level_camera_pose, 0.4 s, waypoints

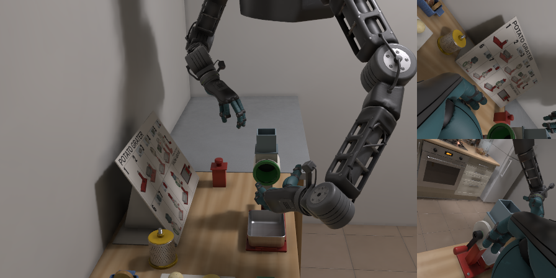R 54 482 1353, 14 99 -2, 56 -9 -83, 71, tips 15 4 124, 24 90 125, 6 90 126, -10 40 66. L 149 508 992, 12 0 99, 86 -50 -10, 94, tips 15 8 124, 21 -101 126, 4 -101 126, -13 -102 122. Base. Camera 749, -2 37 93, 100 5 0
R513621588514599498556491417071t500500500i500500500m500500500r500500500 L537627498512500599586450490094t500500500i500500500m500500500r500500500 B500500500

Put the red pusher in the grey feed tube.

R502651609500600501582501443071t500499500 L537627498512500599586450490095t500501500
